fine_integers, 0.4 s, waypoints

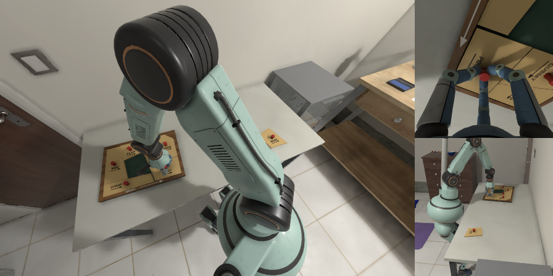R 356 134 28, 1 -1 -100, 91 -41 2, 14, tips 0 -14 146, 14 8 146, -13 7 146. Base. Camera 25 161 680, 40 -38 -83, -69 -72 0
35562,13381,2765,26249,16923,53,1400,0,-1429,14581,1403,808,14650,-1273,698,14636,0,0,0

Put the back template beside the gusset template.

35564,13378,3579,26247,16924,50,3374,0,-2520,14572,2157,1200,14629,-2118,1246,14632,-1,-1,0
